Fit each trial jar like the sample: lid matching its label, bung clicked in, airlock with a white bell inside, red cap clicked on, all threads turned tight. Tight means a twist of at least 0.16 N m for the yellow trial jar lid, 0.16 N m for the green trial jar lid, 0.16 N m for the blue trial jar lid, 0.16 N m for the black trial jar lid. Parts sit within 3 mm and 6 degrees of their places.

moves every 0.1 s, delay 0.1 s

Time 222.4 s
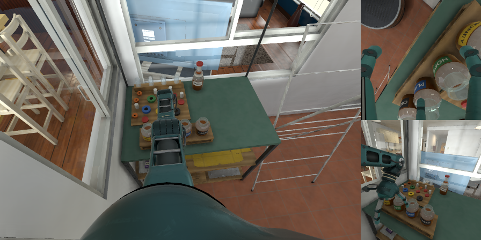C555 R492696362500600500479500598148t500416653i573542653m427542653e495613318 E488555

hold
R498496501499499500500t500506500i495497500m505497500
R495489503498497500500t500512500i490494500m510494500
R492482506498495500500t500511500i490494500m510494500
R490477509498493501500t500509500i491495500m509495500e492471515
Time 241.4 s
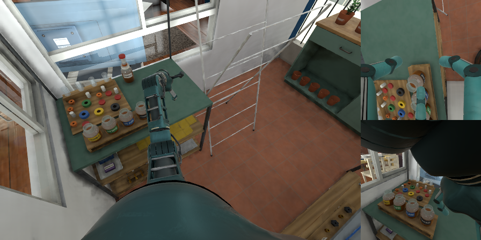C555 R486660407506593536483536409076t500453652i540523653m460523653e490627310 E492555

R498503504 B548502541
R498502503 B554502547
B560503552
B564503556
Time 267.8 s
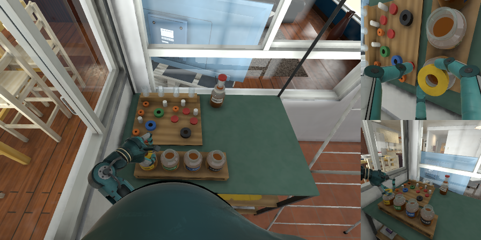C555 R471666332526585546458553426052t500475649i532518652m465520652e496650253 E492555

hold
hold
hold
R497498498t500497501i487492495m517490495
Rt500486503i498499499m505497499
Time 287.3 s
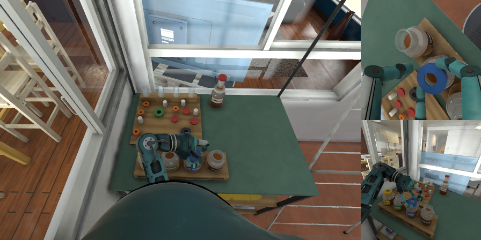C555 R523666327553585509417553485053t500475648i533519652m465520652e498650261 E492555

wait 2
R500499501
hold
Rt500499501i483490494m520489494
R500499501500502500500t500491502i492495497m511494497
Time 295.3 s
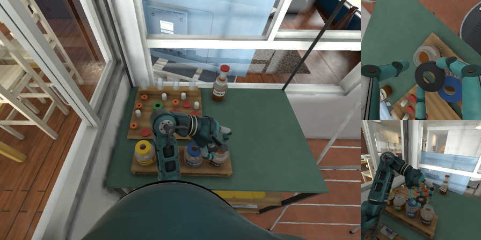C555 R536641325548587507414549487060t500467651i535520652m465520652e499647274 E492555

hold
hold
hold
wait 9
R515502502499500501500
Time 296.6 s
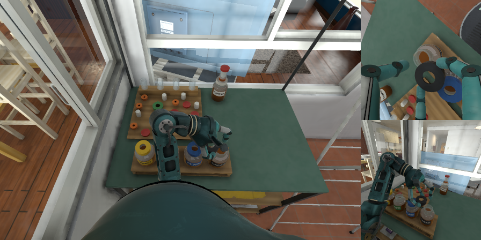C555 R536641326548587507414549487060t500467651i535520652m465520652e499647274 E492555

R530506503499500502500
R528510502
R518512502500500501500
R508512501
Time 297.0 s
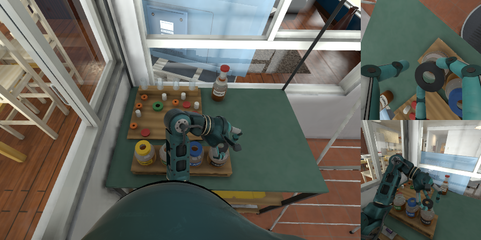C555 R546645327546589506412546486060t500467651i535520652m465520652e503647273 E492555

R502512500
R500510500
R500508500
R500507499
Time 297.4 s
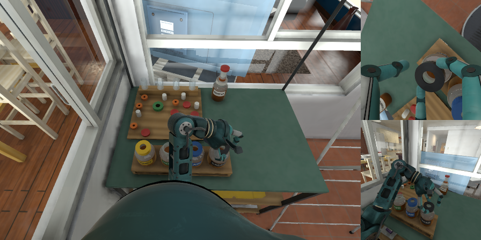C555 R547649327546589506412546486060t500467651i535520652m465520652e504648270 E492555

R500506500
hold
R500502500
hold
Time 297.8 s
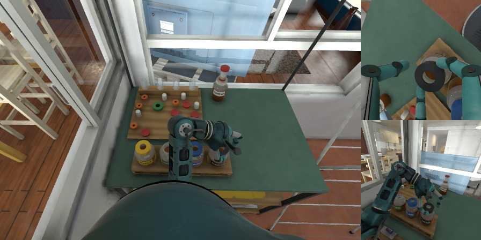C555 R547651327546589507412546486059t500467651i535520652m465520652e504648269 E492555

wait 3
R500501500t500499500m509495498
R500500500t500495501i495497499m505497499
Rt500489501i502501500m498501500
Rt500488502i505503501m495503501
Rt500491501i505503500m495503501
Ri504503500
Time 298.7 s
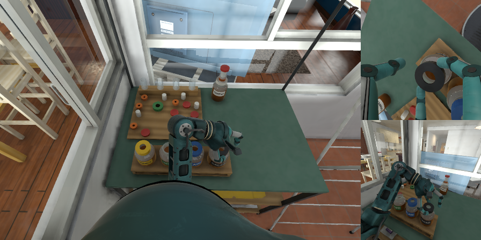C555 R547651327546589506412546486071t500456652i538522653m462522652e504648269 E492555

Ri502501500
hold
R500497500499500500500
R500484501496500499500
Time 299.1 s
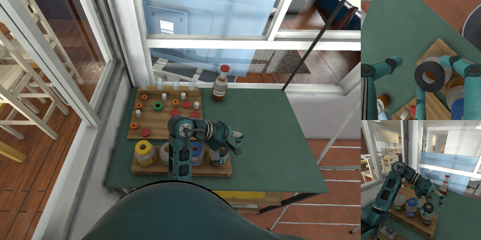C555 R547650327546589506412546486077t500453652i541524653m459523653e504648269 E492555

R500473501493501498500
R506480492492501497500
R513492482493501497500
R516498476493501498500
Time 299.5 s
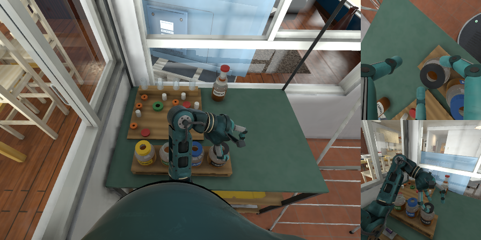C555 R550642323549587496414548482077t500453652i541524653m459523653e504647274 E492555

R515500477494501498500
R510506486496501498500
R503511495
R498509494
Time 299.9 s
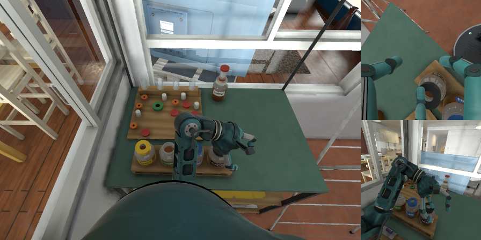C555 R554644316551585490415549480077t500453652i541524653m460523652e505648270 E492555

R495506489
R491505488
R488504490
R486504495
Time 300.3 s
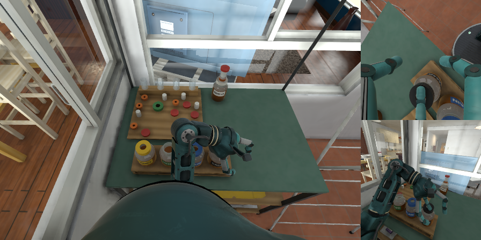C555 R550645313551586491415549481076t500453652i541524653m461522652e504649266 E492555

R484504499m497502501
R484504504
R486503508m494503502
R490503512m493504502
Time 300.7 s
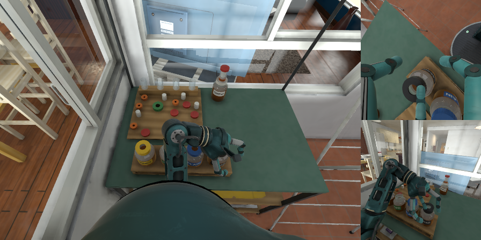C555 R544645314551585491415549481073t500453652i541524653m465520651e502649267 E492555

R494503516m491505502
R499503518m489506502
R503503518m488507502
R508503515m487508502
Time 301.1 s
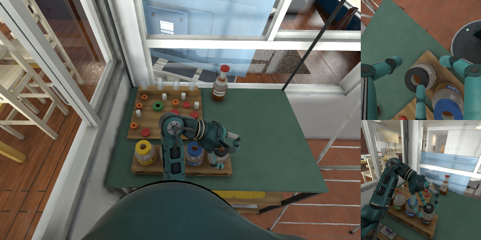C555 R543645320551585490415549480073t500453652i541524653m465520652e502647273 E492555

R512503513m486508502
R515504509m486508502
R517504504
R517504499m486508501
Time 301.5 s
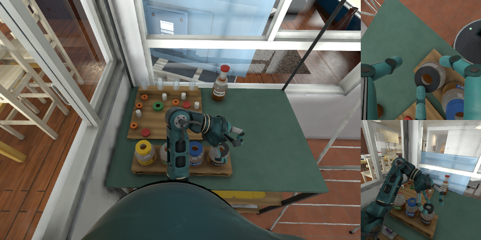C555 R549645324551586491415548480076t500453652i541524653m461522652e504647275 E492555

R516504496
R514505492
R511505489
R507506486m491505502
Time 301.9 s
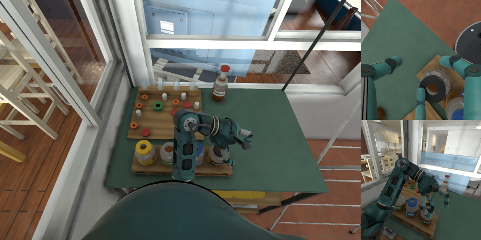C555 R554645321551586492415548481080t500453652i541524653m456526652e506647273 E492555

R503506484
R498506483m494503502
R493507484m495503502
R488507488m496502502
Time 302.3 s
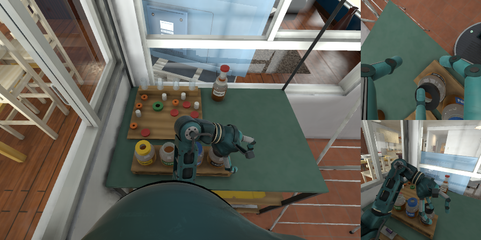C555 R553645314551586492415549482080t500453652i541524653m456525652e505649267 E492555

R486506491
R485506496m496502502
R485506500
R485506504m496502501
